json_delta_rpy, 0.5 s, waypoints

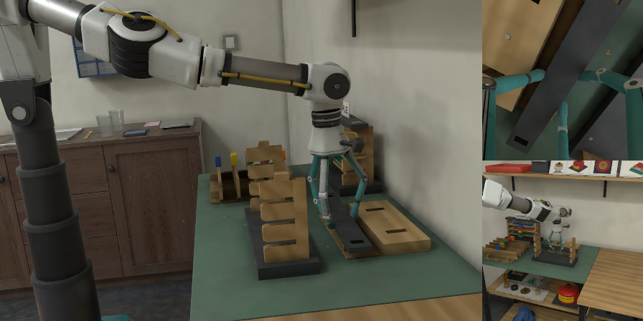R 707 -300 829, 6 0 -100, -100 2 -6, 52, tips 0 -35 201, 27 16 200, -27 15 199. Base. Camera 476 -1205 1215, 4 97 -26, 99 -7 -8

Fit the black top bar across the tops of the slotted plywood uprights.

{"arm": {"position": {"x": -77.4, "y": -25.2, "z": 163.7}, "rotation": {"roll": -0.2, "pitch": -8.8, "yaw": 0.8}, "grip": 0.21, "thumb": {"thumb_x": 0.0, "thumb_y": 30.7, "thumb_z": -7.5}, "index": {"index_x": -12.0, "index_y": -23.2, "index_z": -6.2}, "middle": {"middle_x": 11.3, "middle_y": -22.6, "middle_z": -6.2}}, "base": {"forward": 0.1, "left": 0.1, "turn_left": 0.0}}
